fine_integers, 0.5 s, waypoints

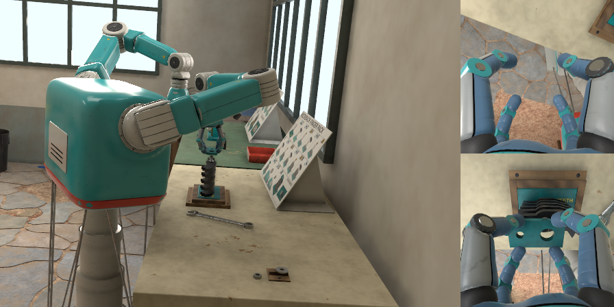R 372 19 168, 10 -5 -99, -96 -26 -8, 45, tips 0 -28 122, 30 0 123, 0 30 122, -30 0 122. L 354 244 210, -1 0 -100, 58 -81 -1, 64, tips 0 39 123, 38 0 123, 0 -39 123, -39 0 123. Base. Camera -468 -1390 549, 53 82 -23, 85 -53 8
37187,1903,16783,-24677,18990,-1697,4506,0,-2800,12189,2989,0,12260,0,3047,12243,-3017,0,12232,35386,24422,21013,-29846,-9617,190,6406,0,3861,12286,3849,0,12296,0,-3885,12275,-3878,0,12288,0,0,0

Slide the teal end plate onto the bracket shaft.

37195,1925,14398,-24677,18982,-1687,3007,0,-1416,11659,569,0,11270,0,504,11186,-710,0,11245,35360,24405,21026,-29846,-9616,185,6402,0,3845,12284,3872,0,12302,0,-3897,12270,-3861,0,12291,-13,0,-5
